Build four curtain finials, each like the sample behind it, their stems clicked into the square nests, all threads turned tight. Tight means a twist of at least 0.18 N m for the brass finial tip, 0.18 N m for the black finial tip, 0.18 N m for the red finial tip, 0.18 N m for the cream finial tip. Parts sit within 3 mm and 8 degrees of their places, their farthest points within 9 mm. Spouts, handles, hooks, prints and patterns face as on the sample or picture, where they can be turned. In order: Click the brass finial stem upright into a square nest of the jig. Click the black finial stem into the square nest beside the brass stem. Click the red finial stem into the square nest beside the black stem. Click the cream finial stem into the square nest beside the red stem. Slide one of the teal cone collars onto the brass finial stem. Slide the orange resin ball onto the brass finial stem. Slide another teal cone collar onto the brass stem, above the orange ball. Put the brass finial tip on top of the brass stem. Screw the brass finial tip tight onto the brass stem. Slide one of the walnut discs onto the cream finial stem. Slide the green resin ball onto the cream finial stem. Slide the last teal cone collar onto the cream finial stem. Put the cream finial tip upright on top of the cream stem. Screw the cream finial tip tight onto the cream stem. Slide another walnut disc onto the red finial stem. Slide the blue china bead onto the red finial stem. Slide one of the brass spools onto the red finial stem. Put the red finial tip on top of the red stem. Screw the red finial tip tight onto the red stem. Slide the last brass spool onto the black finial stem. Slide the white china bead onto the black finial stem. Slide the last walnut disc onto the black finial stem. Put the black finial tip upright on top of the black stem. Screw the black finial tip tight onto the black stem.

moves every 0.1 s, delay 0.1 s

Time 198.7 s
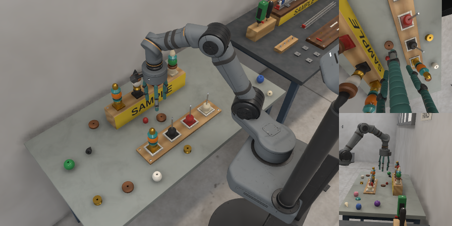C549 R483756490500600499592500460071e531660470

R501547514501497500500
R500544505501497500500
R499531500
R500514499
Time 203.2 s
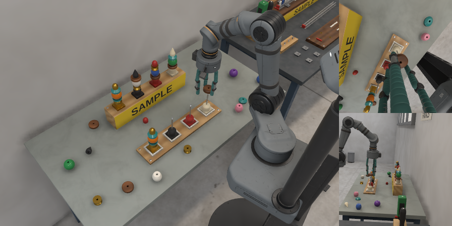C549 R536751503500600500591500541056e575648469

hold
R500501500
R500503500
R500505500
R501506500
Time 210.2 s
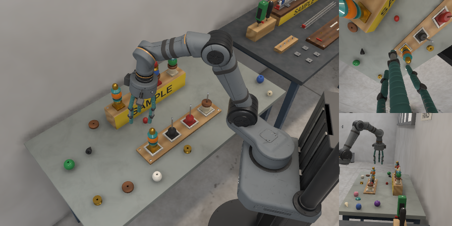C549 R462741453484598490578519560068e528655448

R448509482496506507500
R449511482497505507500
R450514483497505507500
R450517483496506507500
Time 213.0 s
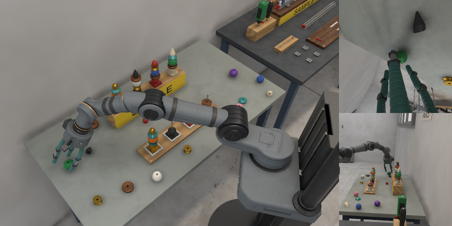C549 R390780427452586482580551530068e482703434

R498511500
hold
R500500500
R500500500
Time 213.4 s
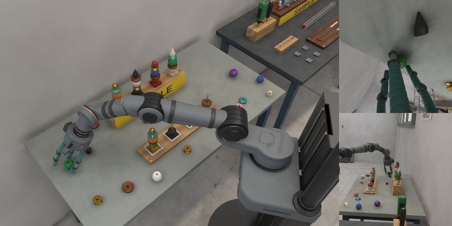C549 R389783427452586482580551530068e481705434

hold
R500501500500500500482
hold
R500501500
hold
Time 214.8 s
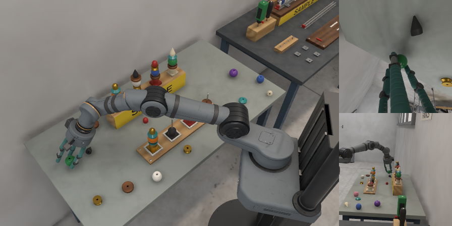C549 R395775430451586483580552530054e487694438

R543479522
R544479522
R543480522
R543480522
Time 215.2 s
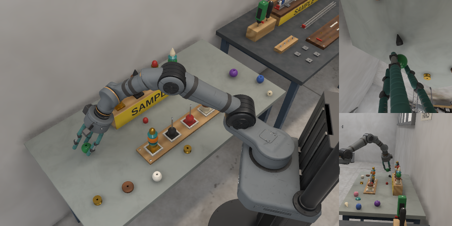C549 R411767438451585483580552530054e499681445

R543480521
R543479522
R543480522
R543481522
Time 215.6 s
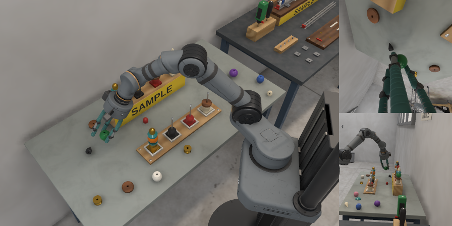C549 R433757449451585483580552530054e520666454

R543482522
R543483522
R544485522
R545486523
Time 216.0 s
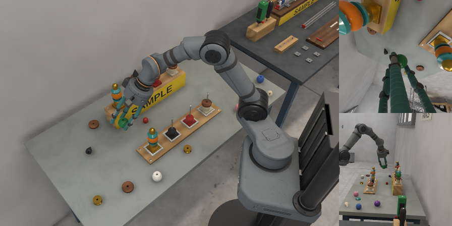C549 R452749459451586483580552530054e538657459

R545488524
R545490523
R545493523
R546494524
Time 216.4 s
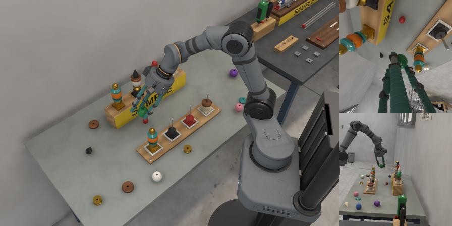C549 R472745469451586483580552530054e555652463

R546496524
R546498524
R546500524
R546501524
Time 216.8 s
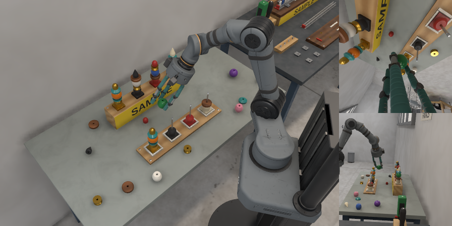C549 R492744480451586482580552530054e570650465

R546502525
R546502525
R546503525
R546503524
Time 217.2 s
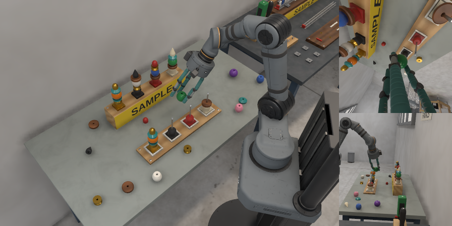C549 R512745491452586482580552530054e582650468

R547503524
R546503524
R542502522
R536502519e511500507
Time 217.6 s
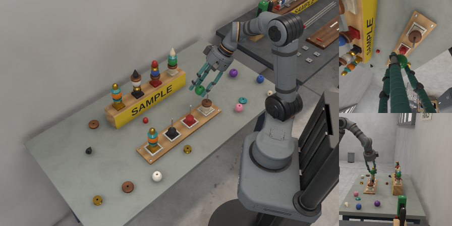C549 R532746501452586482580552530054e591650471

R521502511500500500500e503499504
Re500500501
hold
hold
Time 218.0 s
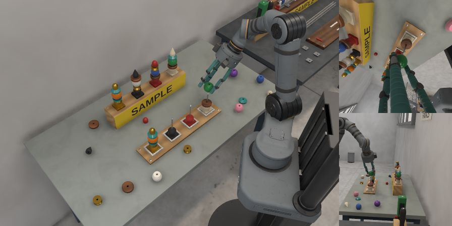C549 R538746504452586482580552530054e592650472

hold
hold
hold
R500501499
R501502499
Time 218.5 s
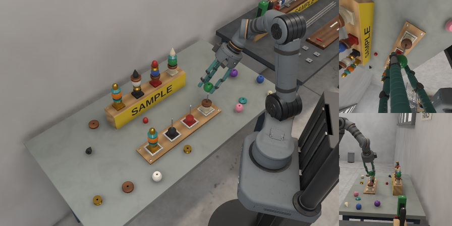C549 R538746503452586482580552530054e592650472

R501504499
R501505499
R500506500
R500506500
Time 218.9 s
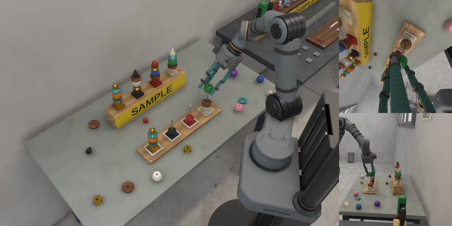C549 R538749503452586482580552530054e592651473

R500506500e495499502
R500504500
R500502500
hold
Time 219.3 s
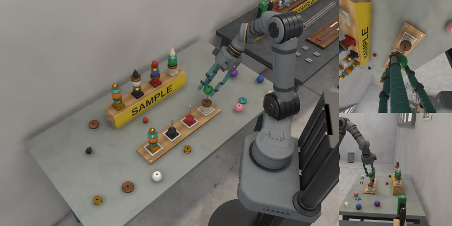C549 R538750503452586482580552530054e591651474

hold
hold
hold
R500508500
R500515500
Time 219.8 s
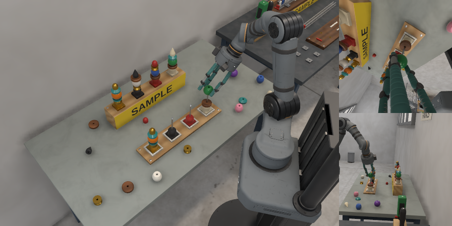C549 R538751503452586482580552530054e590651475

R500518501
R500518500
R500518500
R501517500
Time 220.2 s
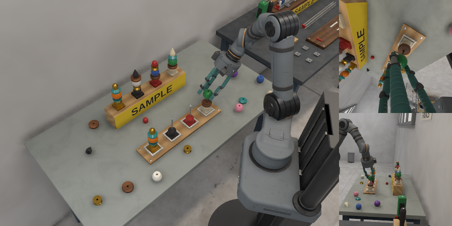C549 R538759503451585482580552530054e588653480

R501514500
R500511500
R500506500
hold
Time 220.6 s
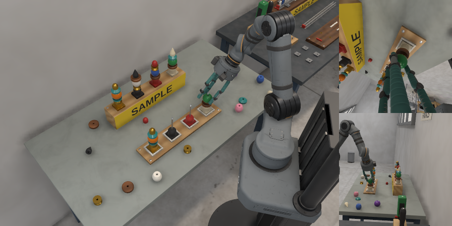C549 R538765503452586482580552530054e587655483

hold
R500500499500500500512
hold
hold
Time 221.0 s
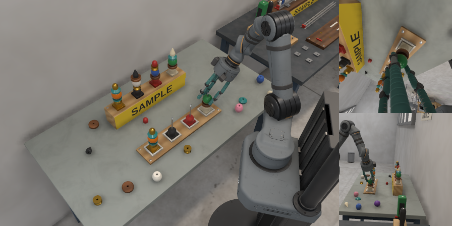C549 R538765503452586482580552530059e587655483

hold
R500497500500500499500
R500485501501500497500
R503473501502500494500
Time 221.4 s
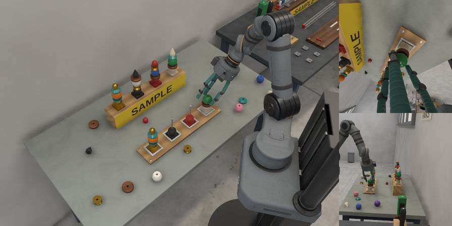C549 R538762503453587482581550530066e587654480

R516472505504500491500
R531476512504500490500
R542486516503500489500
R548497518503500489500
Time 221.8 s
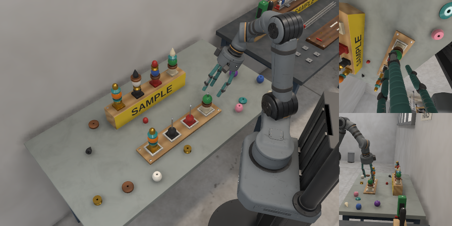C549 R550752507466593488587536533066e591649471

R548506519504500489500
R548513518504500489500
R546520517504499489500
R543526516503500489500
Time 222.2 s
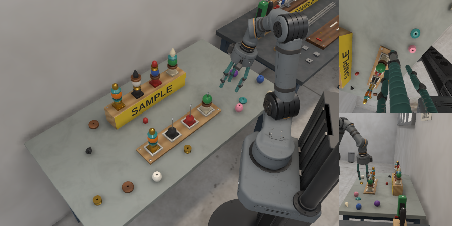C549 R568755514479597493591522534066e594650473

R538533514504500489500
R531538512504500489500
R520538507504500490500
R509533503504500492500
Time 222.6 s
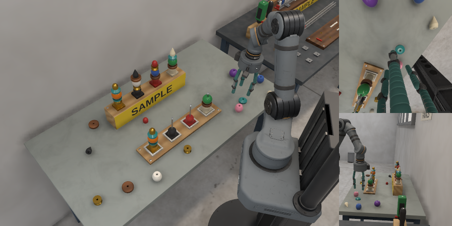C549 R583772520495600498593505535066e594654483

R503519501
R500506500501500498500
hold
hold
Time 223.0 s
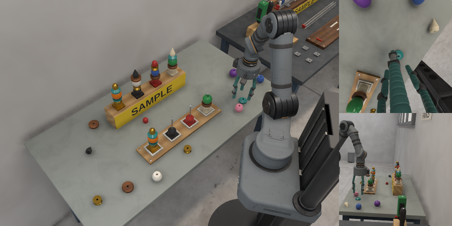C549 R584777521500600500594500535066e591656486

hold
R501511501500500500497
R502522501
R502527502
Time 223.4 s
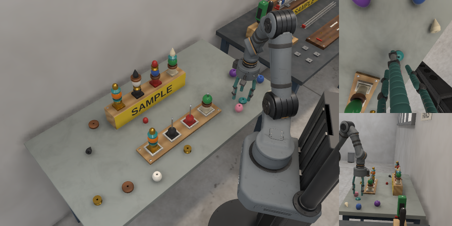C549 R584782521500600500594500535063e591658490

R501524502
R501514501
hold
R500500500
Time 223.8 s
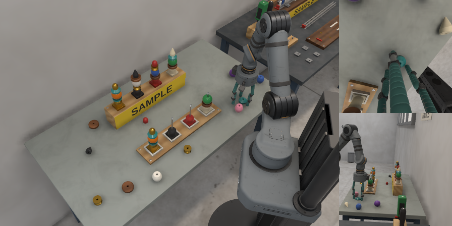C549 R585788521500600500594500535063e590662495

hold
R499500499500500500481
R500500500
R500501500
hold
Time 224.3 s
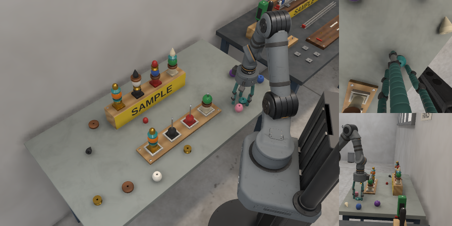C549 R585788521500600500594500535059e590662495

hold
hold
hold
hold
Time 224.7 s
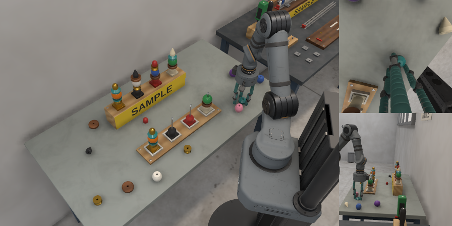C549 R585788521500600500594500535048e590662495

R499498500500499500506
R498485499500495500500
R495471498500490500500
R485464493500487500500e500482470
R474463488500484500500
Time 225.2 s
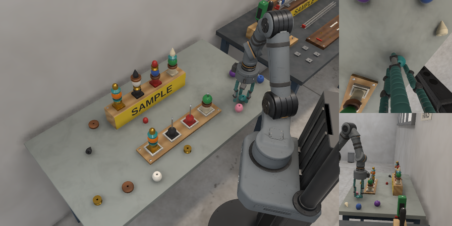C549 R583780521500600501589500545048e590656486

R466467485499483500500
R460471483499484500500
R458473482499485500500
R459474481499485500500
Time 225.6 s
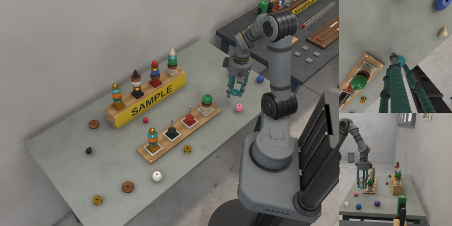C549 R568766514500600501576499565048e585650474

R460474482499484500500
R459474482499484500500
R459474482500485500500
R461477483500485500500
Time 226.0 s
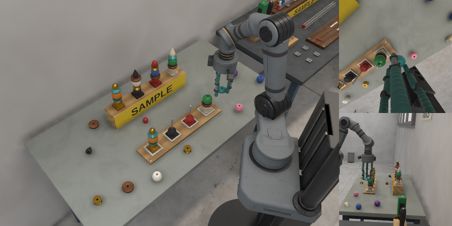C549 R550754506500600500559500581048e579648465

R471490487499486501500
R481504492499488501500
R491507496500493501500
R498503499500497500500
